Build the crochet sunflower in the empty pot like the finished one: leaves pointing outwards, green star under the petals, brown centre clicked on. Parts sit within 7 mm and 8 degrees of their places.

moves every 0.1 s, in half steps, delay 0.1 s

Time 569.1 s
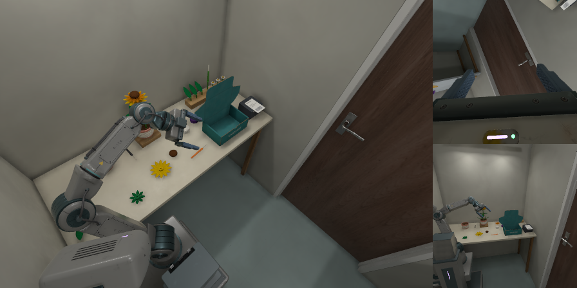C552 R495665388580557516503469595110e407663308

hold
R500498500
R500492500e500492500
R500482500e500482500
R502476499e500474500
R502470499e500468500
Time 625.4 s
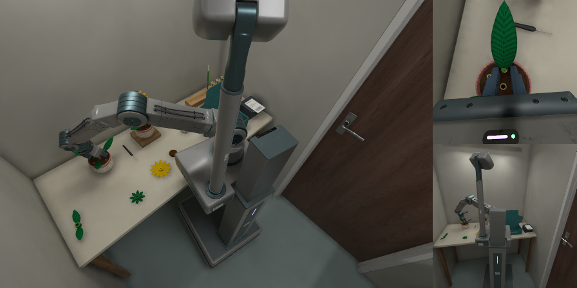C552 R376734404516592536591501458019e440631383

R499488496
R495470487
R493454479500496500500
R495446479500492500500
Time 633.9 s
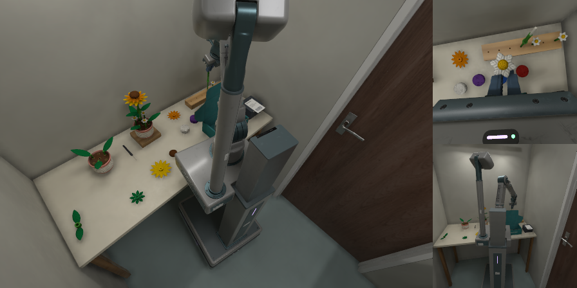C552 R499682519476592530578500563007e515576430

R442478391495506498500
R438480392
R436484391
R434486392
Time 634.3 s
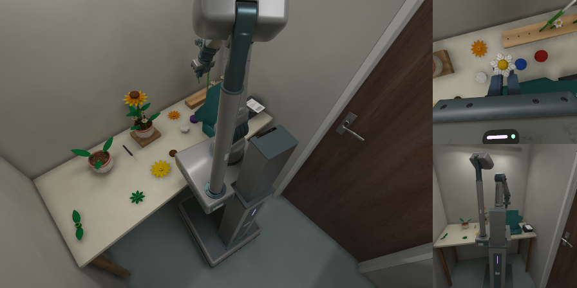C552 R486677496479593529581500559007e522571411

R433490394
R429494396
R425496397501498502500
R422500400501496502500
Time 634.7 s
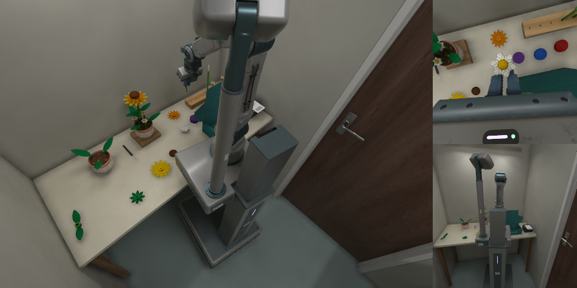C552 R472675473479593529580499559007e530570399

R421506403501496504500
R418510406503498503500
R412514408503498503500
R410518413501498504500
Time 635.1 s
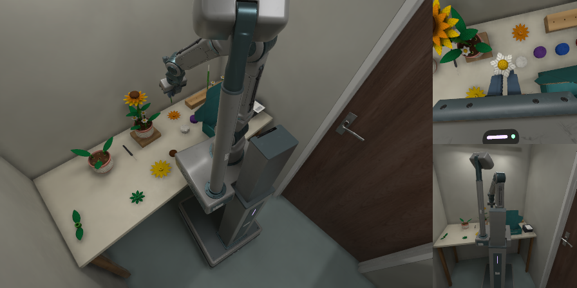C552 R455675451477592531579499562007e530570396

R405524419502500506500
R403528424504500505500
R400532427504502505500
R400536434504504505500
